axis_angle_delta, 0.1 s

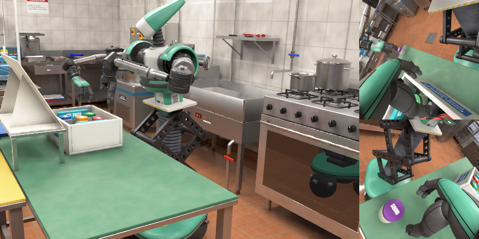R 338 -350 106, 0 1 -100, -48 88 1, 70, tips 15 4 124, 24 89 126, 6 89 126, -10 41 66, -22 40 59. L 378 106 191, 15 -7 -99, 48 88 1, 70, tips 15 -4 125, 24 -89 126, 6 -89 126, -10 -40 64, -22 -39 58. Base. Camera 1091 1772 548, -54 -81 -24, -83 55 3

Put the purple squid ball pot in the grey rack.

right position: -1.6 -2.3 -1.1; rotation: -0.07 0.31 0.95 1.6; gripper: 7.0; thumb: 0.0 0.0 0.0; index: 0.0 0.0 0.0; middle: 0.0 0.0 0.0; ring: 0.0 0.0 0.0; little: 0.0 0.0 -0.1
left position: -4.1 3.0 1.0; rotation: 0.39 0.92 0.00 5.0; gripper: 7.0; thumb: 0.0 0.0 0.0; index: 0.0 0.0 0.0; middle: 0.0 0.1 0.0; ring: 0.0 0.0 0.2; little: 0.0 0.0 0.1
base: 0.0 0.0 0.0
